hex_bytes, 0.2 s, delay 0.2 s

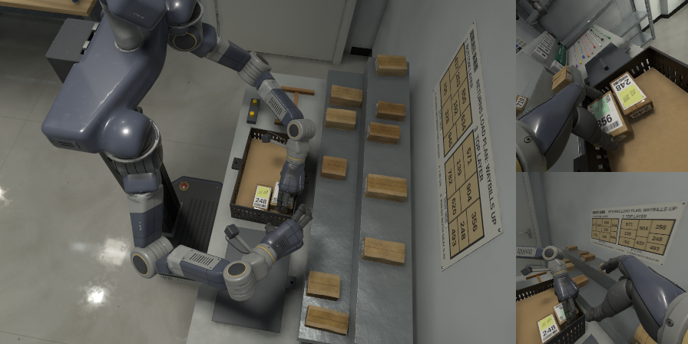R 79 1000 400, 12 70 70, 87 -42 27, 91, tips 15 -6 124, 23 99 126, 7 100 125, -10 40 66, -21 39 60. L 90 1212 572, -4 100 -7, 20 8 98, 92, tips 15 6 125, 23 -102 126, 6 -100 126, -10 -43 56, -22 -41 51. Base. Camera 1312, 0 88 47, 100 0 0

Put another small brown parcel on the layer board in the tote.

8008008008008008000DE8008008008008008008008008008008008008008008008008008008008008000007F48287FB8017F17FF8007CC800800800800800800800800800800
